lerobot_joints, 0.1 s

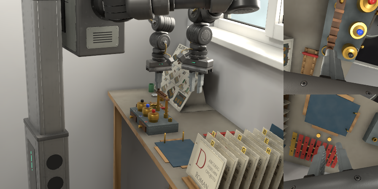R joints 98 36 -113 130 -72 -7 -20, 398 -240 253, 0 0 -100, -37 93 0, 22. L joints 85 15 -111 105 -69 -11 -99, 445 112 166, 1 0 -100, -99 14 -1, 0. Torso joints 895. Base. Camera -502 -1456 701, 46 84 -30, 88 -47 3
{"right_j1.pos": 98.0, "right_j2.pos": 36.0, "right_j3.pos": -113.0, "right_j4.pos": 129.9, "right_j5.pos": -71.8, "right_j6.pos": -6.6, "right_j7.pos": -20.3, "right_grip.pos": 20, "left_j1.pos": 85.0, "left_j2.pos": 15.0, "left_j3.pos": -111.4, "left_j4.pos": 105.2, "left_j5.pos": -69.1, "left_j6.pos": -10.9, "left_j7.pos": -99.1, "left_grip.pos": 0, "t1.pos": 895.4, "forward.pos": 0.0, "left.pos": 0.0, "turn_left.pos": 0.0}

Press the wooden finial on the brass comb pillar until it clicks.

{"right_j1.pos": 98.0, "right_j2.pos": 35.8, "right_j3.pos": -113.0, "right_j4.pos": 129.1, "right_j5.pos": -71.8, "right_j6.pos": -6.2, "right_j7.pos": -20.9, "right_grip.pos": 20, "left_j1.pos": 83.4, "left_j2.pos": 14.9, "left_j3.pos": -112.2, "left_j4.pos": 103.0, "left_j5.pos": -68.0, "left_j6.pos": -11.5, "left_j7.pos": -101.1, "left_grip.pos": 0, "t1.pos": 894.6, "forward.pos": 0.0, "left.pos": 0.0, "turn_left.pos": 0.0}
